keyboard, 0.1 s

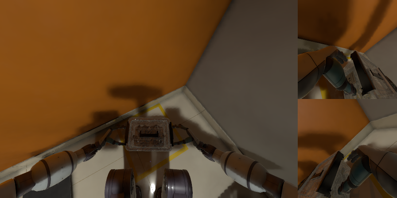R 207 816 116, -96 28 2, 4 6 100, 105, tips 22 -5 154, 30 121 155, 6 120 155. L -201 815 112, 96 28 1, 3 -8 -100, 104, tips 21 4 153, 30 -121 155, 6 -120 155. Base. Head 0 62. Camera 926, 0 88 47, 100 0 0

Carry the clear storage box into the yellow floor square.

R> d1 r1 x1 L> a1 w1
